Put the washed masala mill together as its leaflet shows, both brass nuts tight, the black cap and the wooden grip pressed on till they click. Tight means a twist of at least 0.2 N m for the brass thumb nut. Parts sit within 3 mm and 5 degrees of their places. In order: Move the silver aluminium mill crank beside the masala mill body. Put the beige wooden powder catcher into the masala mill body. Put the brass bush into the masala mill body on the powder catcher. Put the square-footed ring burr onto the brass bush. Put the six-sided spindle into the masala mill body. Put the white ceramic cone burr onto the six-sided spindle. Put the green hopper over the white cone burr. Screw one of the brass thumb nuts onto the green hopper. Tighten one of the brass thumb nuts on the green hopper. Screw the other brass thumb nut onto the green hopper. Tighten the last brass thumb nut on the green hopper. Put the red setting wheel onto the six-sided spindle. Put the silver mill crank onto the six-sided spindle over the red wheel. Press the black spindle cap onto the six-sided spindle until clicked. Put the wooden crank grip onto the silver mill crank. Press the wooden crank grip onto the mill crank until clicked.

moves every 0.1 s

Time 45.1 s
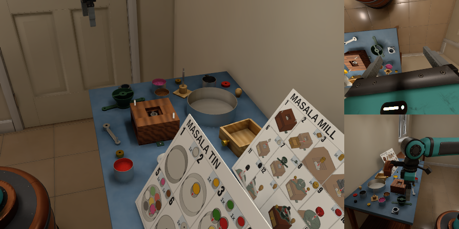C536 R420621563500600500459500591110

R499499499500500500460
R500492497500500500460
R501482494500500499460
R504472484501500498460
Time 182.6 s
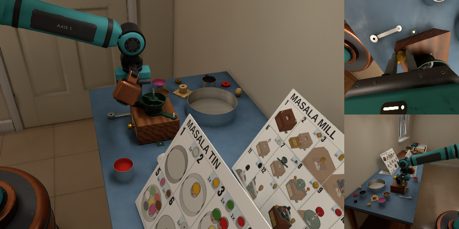C536 R466669495501600500599500515023

hold
hold
hold
R499499500500501500510
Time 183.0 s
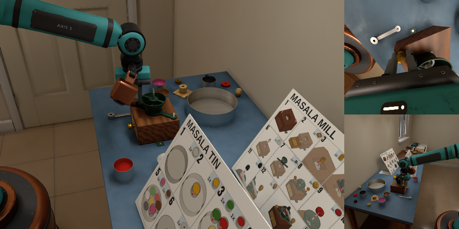C536 R466669495500600500600500510024

R499499500500501500507
hold
hold
hold
hold
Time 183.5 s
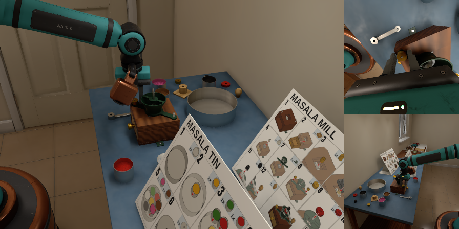C536 R466669495500600500600500509031

R499488500
R499477500500500499500
R500467501500498499500
R501467504499495499500
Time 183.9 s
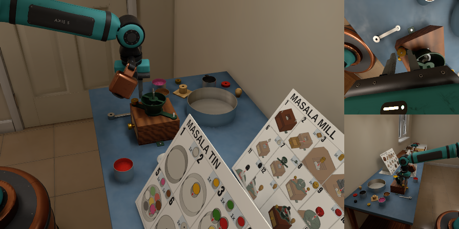C536 R466662495501600500599499510031

R504474508497490500500
R506482511496485499500
R508489514495480499500
R510493516494477498500
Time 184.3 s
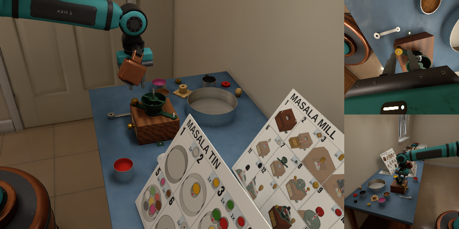C536 R469655499502600495596499529031

R511496518494476498500
R511498519494475497500
R511499518495475497500
R511499518495475496500
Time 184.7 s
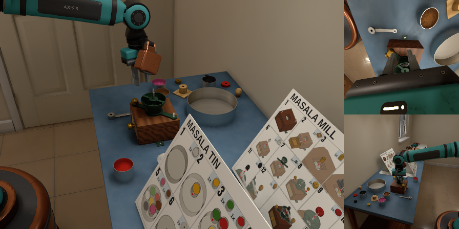C536 R473655506508599489582499557031

R511501518495476496500
R512502519496475495500
R512502520497475495500
R512502520497475495500
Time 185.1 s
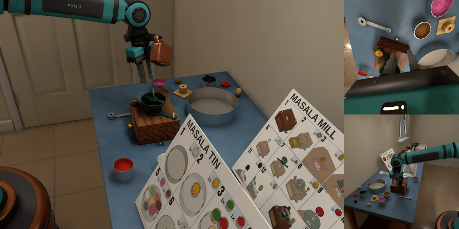C536 R478656512517598488561499579031

R511502520497475496500
R512502520498475496500
R512502521499475496500
R512503522499475496500
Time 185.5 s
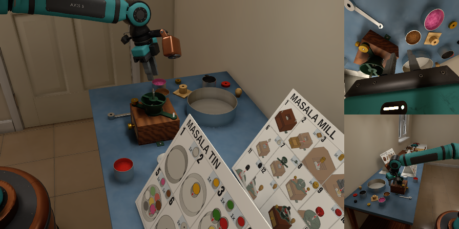C536 R482657520524597492534500594031

R512504522499475497500
R512504522500475497500
R512504522500475498500
R511503523501475499500
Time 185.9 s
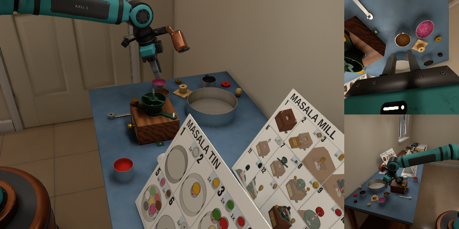C536 R487659528529596499503500600031

R511503523500475500500
R511503523500475500500
R510504523500474501500
R510504523500474502500
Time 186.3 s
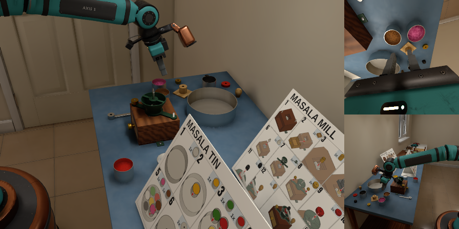C536 R490661536527596507472501596031

R510504523500475503500
R510504522499475503500
R510504522498475503500
R509504522498475504500
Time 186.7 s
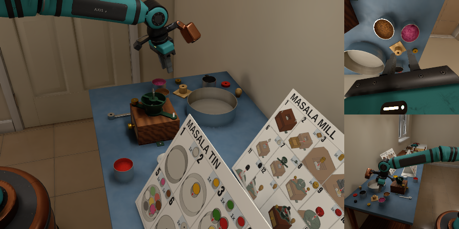C536 R494663544520597513444501583031

R509505522497475504500
R509506521497475504500
R509506520496475504500
R510506520495476504500
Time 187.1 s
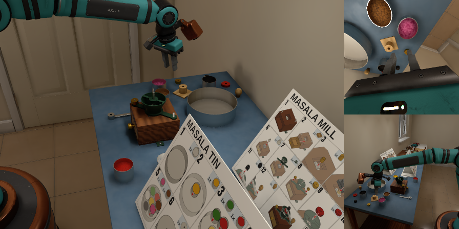C536 R498665552511599513421501561031

R510507519495476504500
R509508519494476503500
R509509519494476503500
R509510519493476503500
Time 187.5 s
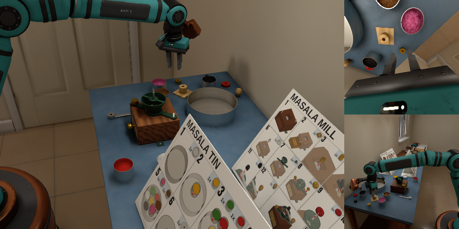C536 R501668559503600507406501535031

R509513517494478502500
R509516515494480502500
R506519511496485501500
R504520507497490500500
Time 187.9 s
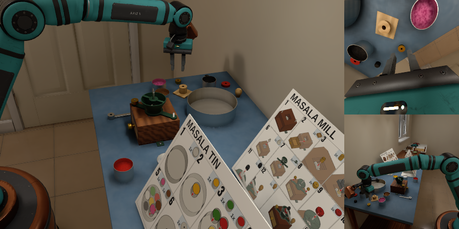C536 R504675565500600501401500512031

R501515502
hold
hold
hold
hold
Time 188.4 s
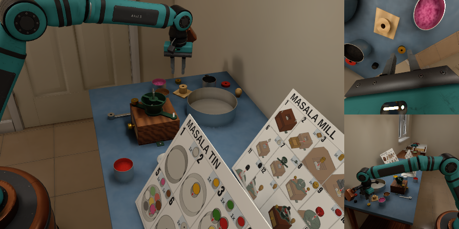C536 R505678565501600500401501510031

hold
hold
hold
R500499499
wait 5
R499498499500500500514
hold
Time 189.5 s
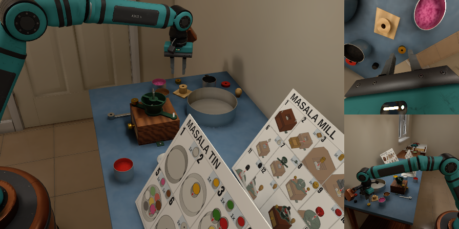C536 R505678565501600500401501510044

hold
hold
R500505500
R500517502500500501500
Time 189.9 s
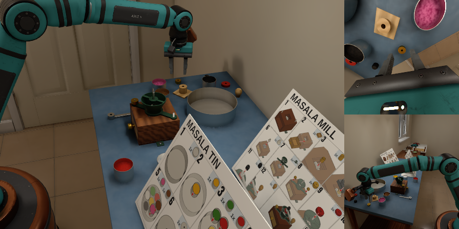C536 R505679565501600500401501510045

R500527503
R500531502
R500524500
R499514499
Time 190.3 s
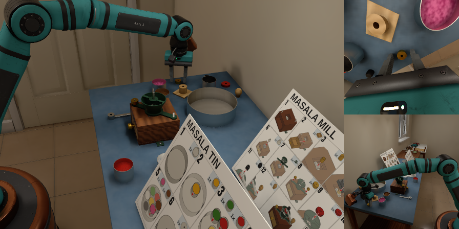C536 R505689566500600500401500510045

hold
hold
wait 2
R500498500500500500460
R500498500500500500460
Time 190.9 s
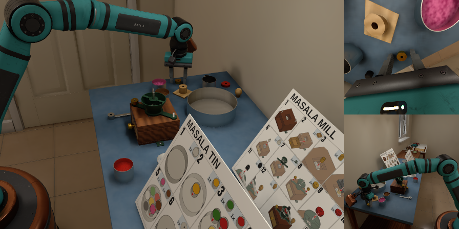C536 R505689566500600500401500510045

R500498500500500500460
R499499499500500500476
hold
hold
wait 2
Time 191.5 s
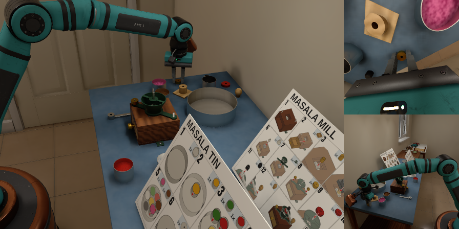C536 R505689566500600500401500510024

R500488499
R500476497500499500500
R499463488502496499500
R498460477504491499500
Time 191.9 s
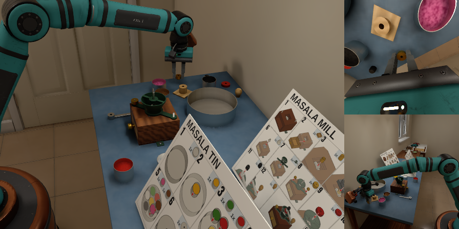C536 R505681564500600501400500507024

R497461461507485500500
R497465451509481501500
R496470443509478501500
R496474441508477501500
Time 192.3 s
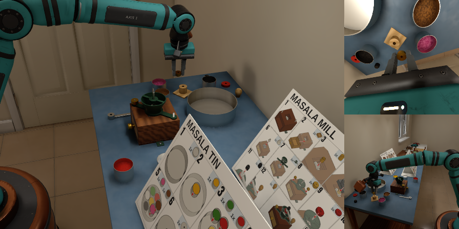C536 R504670547498599511401500484024

R495477441507475502500
R496478442505475502500
R495480443503475502500
R495481445501475501500
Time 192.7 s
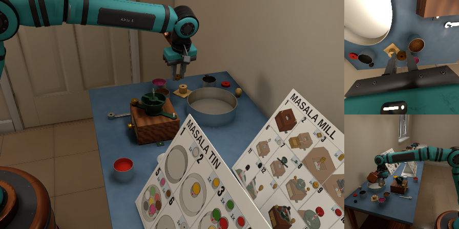C536 R503662526492598516411500455024

R495482447499474500500
R496483449498474499500
R497485451497475498500
R497485453496475498500
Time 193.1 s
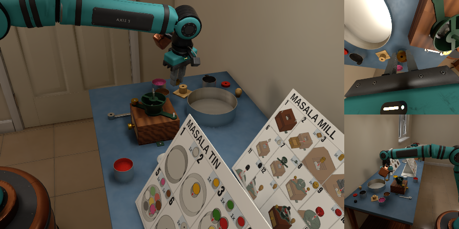C536 R502657508489599512429501429024

R497487454496475497500
R497488456496475496500
R497490457496475495500
R497492458496475494500
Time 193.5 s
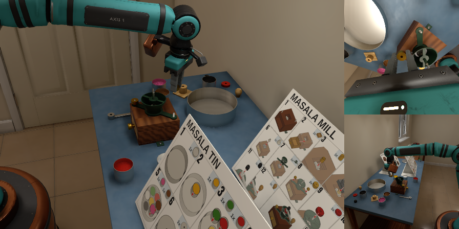C536 R501653492492600505455501411024

R497495459496476494500
R496499462497477494500
R496506468498480495500
R496511475498484495500
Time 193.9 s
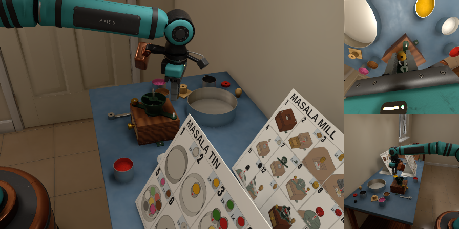C536 R500654479498600501481500402024

R497519484499490497500
R498521492
R499515498
R499507500
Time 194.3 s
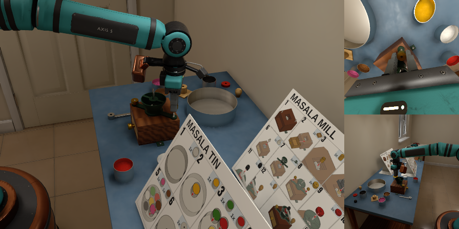C536 R500661476500600500487500401024

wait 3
R499498501
hold
R498498502
R498498502
hold
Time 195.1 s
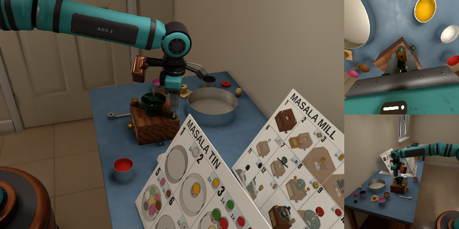C536 R500661476500600500487500401024

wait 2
R499499501
R499501501
R499503500
R499504500
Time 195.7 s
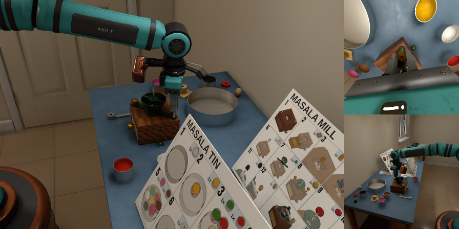C536 R500662476500600500487500401024

R499504500
R498503501
R498503501
R499503500
